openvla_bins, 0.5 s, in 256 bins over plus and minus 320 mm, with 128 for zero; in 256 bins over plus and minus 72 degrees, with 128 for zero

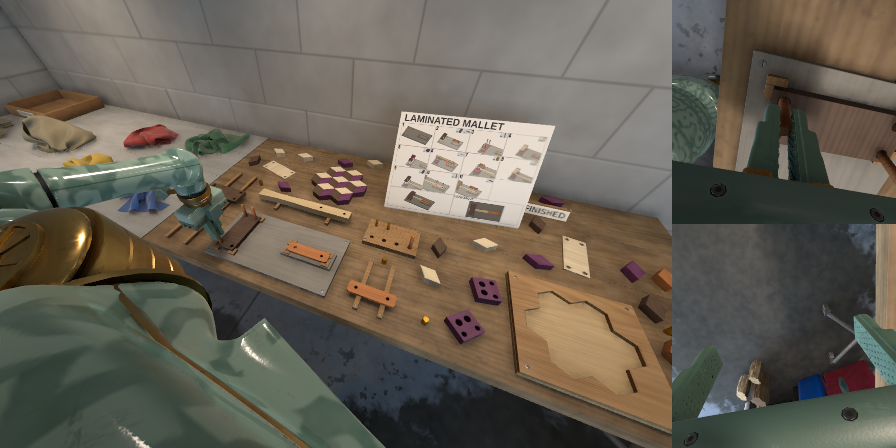R 516 376 207, 0 69 72, 36 -67 65, 110. L -327 25 657, 0 69 72, 37 -67 64, 9. Base. Camera 555, 0 -69 -72

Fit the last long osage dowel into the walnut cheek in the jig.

128 128 128 128 128 128 255 128 123 124 128 128 128 50 128 128 128
